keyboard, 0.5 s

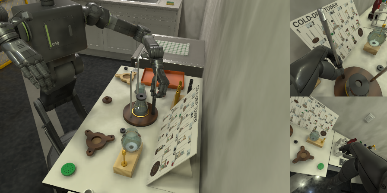R -340 395 588, 0 100 0, 88 0 -47, 96, tips 15 -12 123, 21 106 124, 4 106 125, -13 107 122, -28 104 102. L 74 649 861, -32 89 -31, -68 1 73, 10, tips 16 -36 124, 23 -61 123, 4 -62 122, -10 -40 66, -21 -39 60. Base. Camera 803, 3 61 79, 100 -4 0

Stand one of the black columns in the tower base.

L> d1 f1 z9 thumb -2 23 5 index 0 -11 1 middle 0 -12 3
